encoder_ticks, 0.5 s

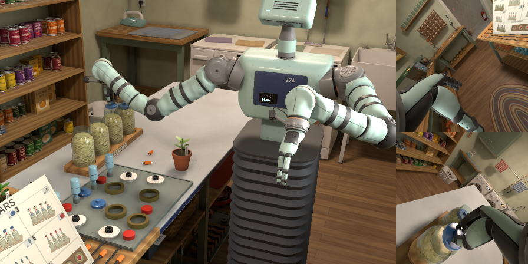R joints 18 48 96 76 -9 -133 106, -36 -762 215, 0 0 -100, -99 -12 0, 11, tips 13 28 104, 18 51 105, 3 51 104. L joints 71 39 -42 98 85 -117 96, 555 109 322, 0 0 -100, -100 0 0, 81, tips 13 10 103, 18 -89 104, 3 -90 105. Torso joints 314. Base. Camera 1678 261 901, -87 -31 -39, -34 94 2
2254,2599,3139,2914,1942,530,3256,11,13,28,104,18,51,105,3,51,104,2851,2495,1572,3160,3014,712,3136,81,13,10,103,18,-89,104,3,-90,105,314,0,0,2048

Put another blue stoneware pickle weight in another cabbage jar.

2248,2585,3137,2905,1941,552,3263,0,14,37,102,17,44,103,3,49,103,2852,2495,1572,3160,3014,712,3136,81,13,10,103,18,-89,104,3,-90,105,314,0,0,2048
